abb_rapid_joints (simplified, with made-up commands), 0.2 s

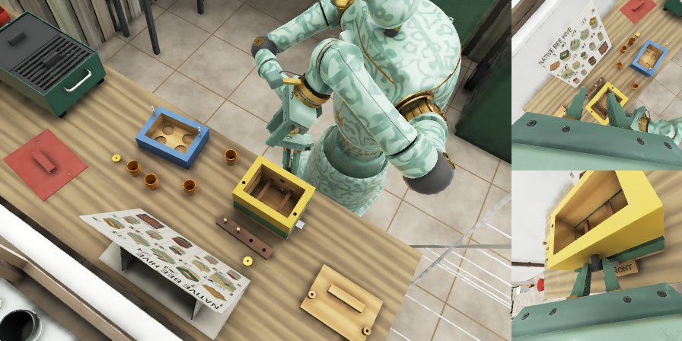R joints 73 8 -81 110 59 -71 92, 418 175 114, 26 71 -66, 55 -67 -50, 22. L joints 146 44 -90 90 -124 124 -20, 542 250 488, 48 1 -87, -34 -92 -20, 36. Torso joints 226. Base. Camera 754 658 1175, -19 -43 -88, -95 30 7
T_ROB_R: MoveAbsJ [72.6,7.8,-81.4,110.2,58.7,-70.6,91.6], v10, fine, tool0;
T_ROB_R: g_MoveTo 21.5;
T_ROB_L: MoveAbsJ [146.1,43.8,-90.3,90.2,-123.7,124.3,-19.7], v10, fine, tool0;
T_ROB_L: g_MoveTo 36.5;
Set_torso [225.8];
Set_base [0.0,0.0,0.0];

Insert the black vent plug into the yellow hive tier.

T_ROB_R: MoveAbsJ [72.3,8.3,-81.6,111.3,58.3,-71.4,92.2], v30, fine, tool0;
T_ROB_R: g_MoveTo 0.0;
T_ROB_L: MoveAbsJ [146.2,43.8,-90.3,90.1,-123.7,124.4,-19.7], v30, fine, tool0;
Set_base [0.5,0.5,0.0];
